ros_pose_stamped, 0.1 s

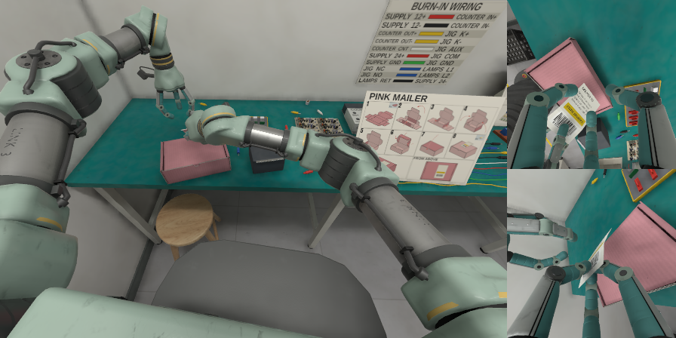R 578 286 981, 58 62 -54, -49 -26 -83, 0, tips 0 -8 146, 5 3 145, -5 3 146. L 646 357 995, 0 0 -100, 91 41 0, 49, tips 0 32 147, 28 -16 147, -28 -16 147. Base. Head 9 49. Camera 104 14 1375, 64 10 -76, 15 -99 0
right_pose: {position: {x: 0.5778, y: 0.2858, z: 0.9806}, orientation: {x: -0.783, y: 0.392, z: -0.135, w: 0.463}}
right_gripper: {position: 0.0000}
right_thumb: {thumb_x: 0.0000, thumb_y: -0.0083, thumb_z: 0.1461}
right_index: {index_x: 0.0051, index_y: 0.0027, index_z: 0.1453}
right_middle: {middle_x: -0.0054, middle_y: 0.0031, middle_z: 0.1460}
left_pose: {position: {x: 0.6457, y: 0.3567, z: 0.9952}, orientation: {x: 0.541, y: 0.841, z: -0.001, w: 0.001}}
left_gripper: {position: 0.0489}
left_thumb: {thumb_x: 0.0000, thumb_y: 0.0325, thumb_z: 0.1467}
left_index: {index_x: 0.0280, index_y: -0.0157, index_z: 0.1468}
left_middle: {middle_x: -0.0283, middle_y: -0.0164, middle_z: 0.1469}
base: {forward: 0.0000, left: 0.0000, turn_left: 0.000}
head: {pan: 0.151, tilt: 0.862}

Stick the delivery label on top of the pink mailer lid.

right_pose: {position: {x: 0.5772, y: 0.2854, z: 0.9598}, orientation: {x: -0.768, y: 0.399, z: -0.140, w: 0.481}}
right_gripper: {position: 0.0090}
right_thumb: {thumb_x: 0.0000, thumb_y: 0.0066, thumb_z: 0.1372}
right_index: {index_x: -0.0125, index_y: -0.0073, index_z: 0.1317}
right_middle: {middle_x: 0.0134, middle_y: -0.0077, middle_z: 0.1313}
left_pose: {position: {x: 0.6454, y: 0.3573, z: 0.9938}, orientation: {x: 0.541, y: 0.841, z: -0.001, w: 0.001}}
left_gripper: {position: 0.0490}
left_thumb: {thumb_x: 0.0000, thumb_y: 0.0321, thumb_z: 0.1466}
left_index: {index_x: 0.0283, index_y: -0.0158, index_z: 0.1469}
left_middle: {middle_x: -0.0280, middle_y: -0.0160, middle_z: 0.1461}
base: {forward: 0.0001, left: 0.0001, turn_left: 0.000}
